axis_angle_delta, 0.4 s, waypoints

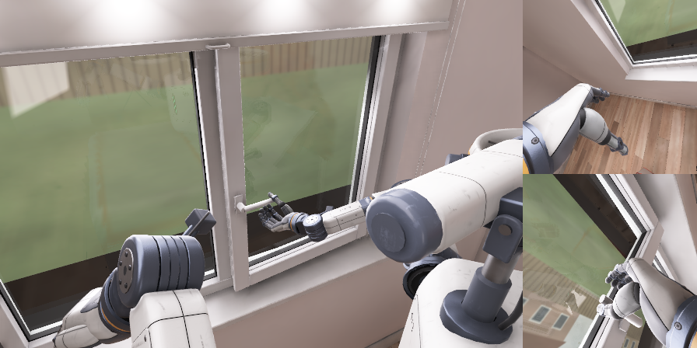R 495 -498 1297, 82 -48 32, 26 -19 -95, 44, tips 14 12 125, 21 71 125, 4 71 126, -12 71 122, -27 74 109. L 464 186 1517, 0 0 -100, -100 0 0, 96, tips 15 12 123, 21 -106 124, 4 -106 125, -13 -107 122, -28 -104 102. Camera 203 368 1923, 30 -82 -49, -94 -34 -1

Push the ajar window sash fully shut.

right position: 2.2 -1.9 -0.5; rotation: 0.10 0.05 -0.99 3.2; gripper: 2.6; thumb: 0.1 2.1 -0.3; index: 0.0 -0.1 0.0; ring: 0.0 0.0 0.0; little: 0.0 0.0 -0.1
left position: 0.1 -0.1 0.0; rotation: 0.60 0.79 -0.15 0.1
